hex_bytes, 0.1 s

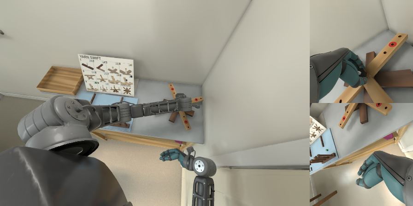R 41 706 49, -94 33 -12, 22 80 55, 10, tips 15 34 125, 21 59 125, 4 59 125, -12 60 122. L 185 791 418, -1 100 1, -1 1 -100, 23, tips 16 -30 124, 23 -67 125, 5 -70 124, -10 -41 58. Base. Head 61 62. Camera 878, 0 88 47, 100 0 0

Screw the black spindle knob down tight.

800800800800800800E53800800800800800800800800800800800800800800800800800800EA17F181880D8007F38008057F3801800800800800800800800800
